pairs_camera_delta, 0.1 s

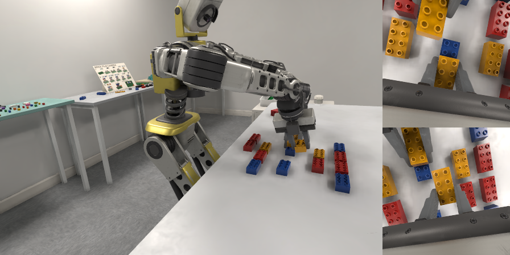R 353 56 751, 42 79 46, 82 -11 -56, 31. L 368 67 847, -18 98 -11, -86 -10 49, 31. Base. Camera 373, -7 -95 -31

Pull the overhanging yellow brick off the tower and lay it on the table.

R: position x=+8 y=+12 z=-41 rotation rx=+3.0 ry=-2.3 rz=+4.9 grip=-31 | L: position x=+0 y=+0 z=+0 rotation rx=+0.1 ry=+0.0 rz=+0.0 grip=-10 | base forward=+0 left=+0 turn_left=+0.0
